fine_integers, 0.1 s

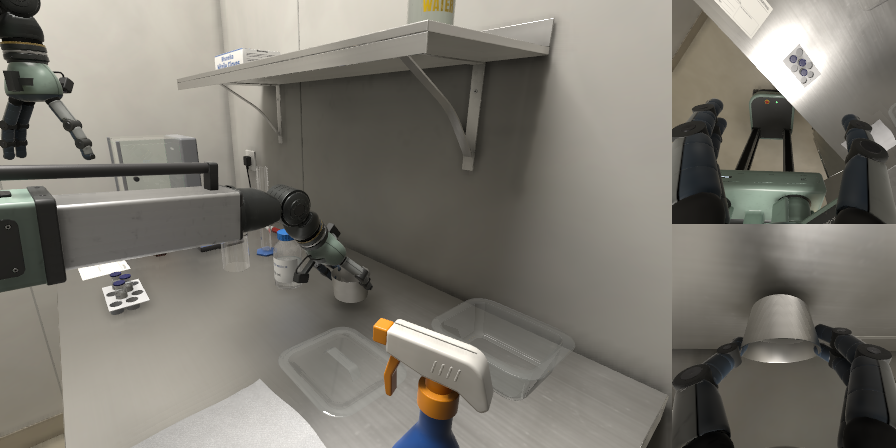R 646 -641 58, 52 -37 -77, 58 82 0, 74, tips 0 -50 146, 12 40 147, -12 42 147. L 550 -103 325, 1 0 -100, 0 -100 0, 126, tips 0 75 145, 12 -74 147, -12 -74 147. Camera -37 -704 397, 94 12 -31, 13 -99 0
64629,-64121,5789,7476,23518,-2758,7365,0,-4971,14565,1151,4030,14663,-1151,4178,14658,54957,-10289,32464,31399,-1,90,12610,0,7516,14543,1151,-7410,14652,-1152,-7410,14652

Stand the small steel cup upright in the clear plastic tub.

61153,-67727,9420,7856,23418,-2889,5865,0,-3621,14514,1151,2932,14554,-1151,2978,14576,54919,-10276,32480,31390,0,96,12610,0,7516,14543,1152,-7410,14652,-1151,-7410,14652
